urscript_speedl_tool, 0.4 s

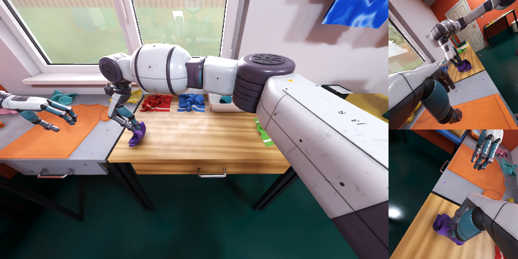R -273 387 444, 41 91 -5, -90 41 11, 0, tips 21 44 155, 30 64 155, 6 65 155. L -585 369 443, 32 94 9, -91 34 -26, 60, tips 21 -18 153, 29 -98 155, 5 -98 155. Base. Head 0 42. Camera 1221, 0 67 74, 100 0 0

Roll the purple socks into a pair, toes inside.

speedl(in_tool([0.029, 0.051, -0.007, 0.26, -0.18, -0.34]), a=5) # right
rq_move(255) # right
set_thumb([0.000, 0.000, 0.000]) # right
set_index([0.000, 0.000, 0.000]) # right
set_middle([0.000, 0.000, 0.000]) # right
speedl(in_tool([0.000, 0.000, 0.000, 0.00, 0.00, 0.00]), a=5) # left
rq_move(125) # left
set_thumb([0.000, 0.000, 0.000]) # left
set_index([0.000, 0.000, 0.000]) # left
set_middle([0.000, 0.000, 0.000]) # left
set_base([0.000, 0.000, 0.000])
set_head([0.00, 0.00])
